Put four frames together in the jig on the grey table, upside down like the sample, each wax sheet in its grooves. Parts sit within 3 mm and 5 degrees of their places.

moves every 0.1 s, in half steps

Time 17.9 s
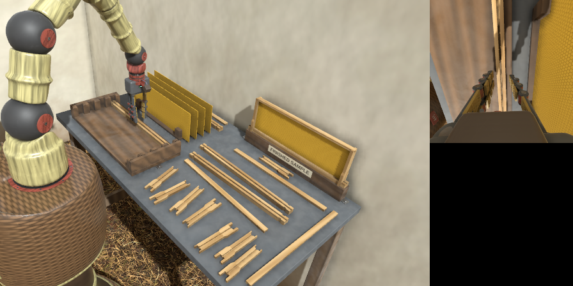C535 R430702585500600499574500567038e403553520

R517382506
R530380513499500501503
R552386525
R569400533
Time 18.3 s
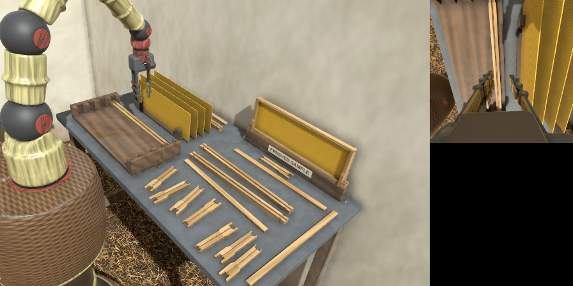C535 R436677588500600500574500567039e402544511

R589426542
R601452549
R611478554
R614496554501502499500
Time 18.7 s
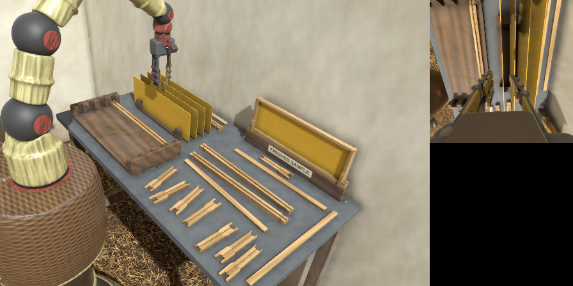C535 R457666599499600499574502567041e411549517

R614506554
R614510554
R611520554
R608530551
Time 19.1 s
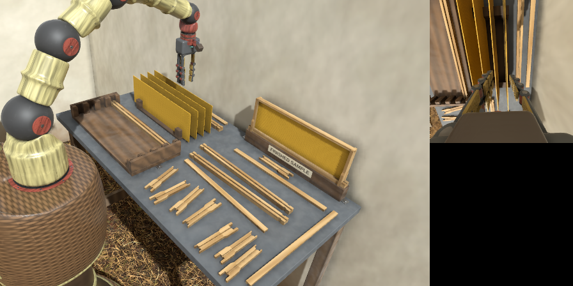C535 R481669611499600499575502567041e426564529

R594546545
R576556535
R546554519
R521542507
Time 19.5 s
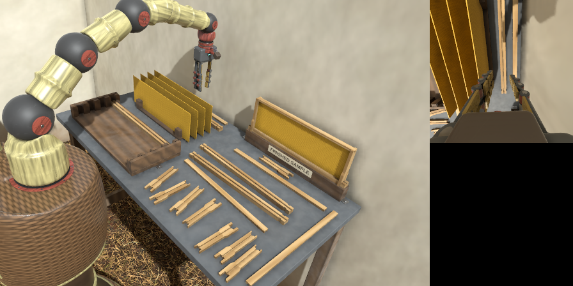C535 R497680620499600499575502567041e437583537

R504522499
hold
R500498497
hold
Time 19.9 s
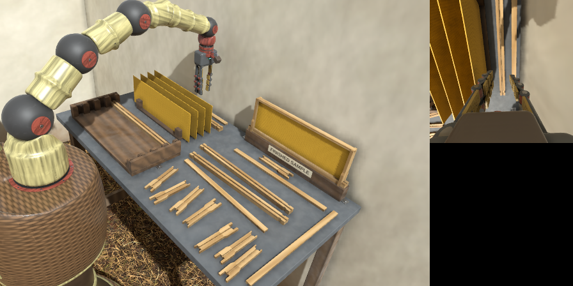C535 R498683620500600499575501567041e437584538

hold
hold
hold
hold
hold
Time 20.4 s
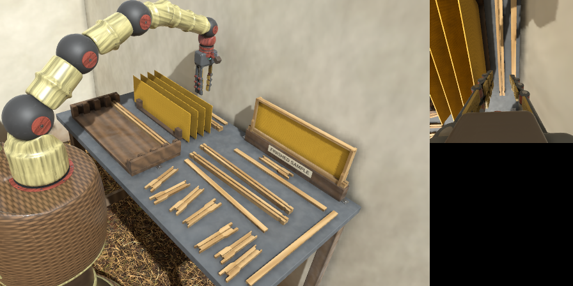C535 R498684620500600500575501567041e437584538

R486514511
R471532528
R454556547
R445568559
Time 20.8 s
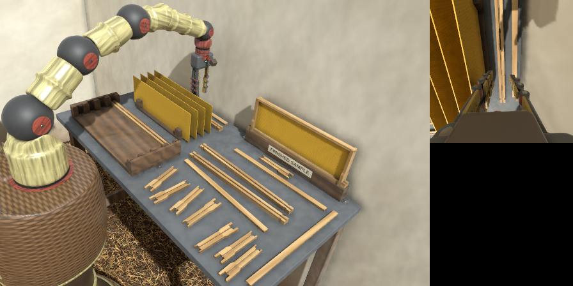C535 R492690626500600499575501566041e435590542

R443578559
R450578552
R467576532
R483568514
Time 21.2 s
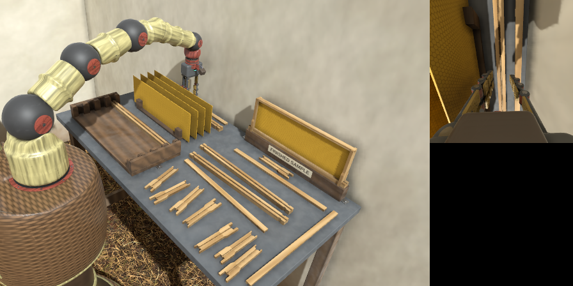C535 R482708638500600499575501566041e432604551

R494552500
R499534496
R499516496
hold
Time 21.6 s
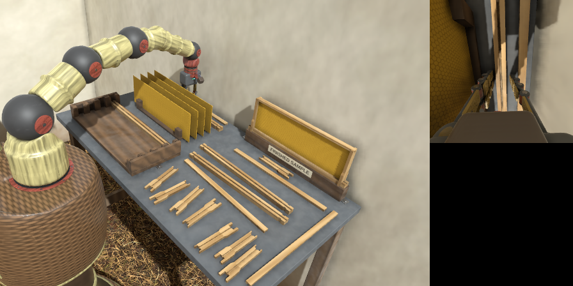C535 R481717639500600499575501566041e432610552

R500496497
hold
hold
hold
hold
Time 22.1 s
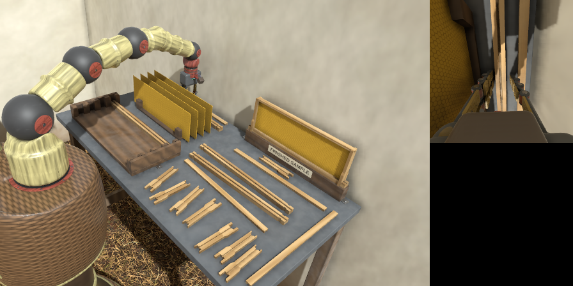C535 R481717639500600499575501566041e432610552

R497496494500502500472
hold
R499496496500500500500
hold
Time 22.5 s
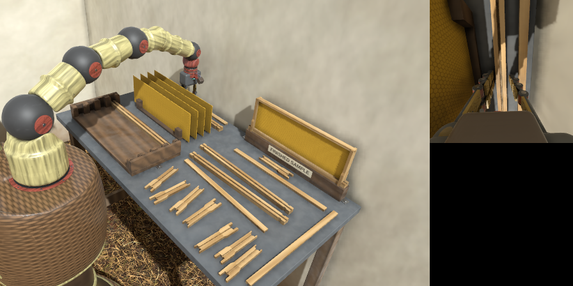C535 R481717639500600499575501566035e432610552

hold
hold
hold
hold
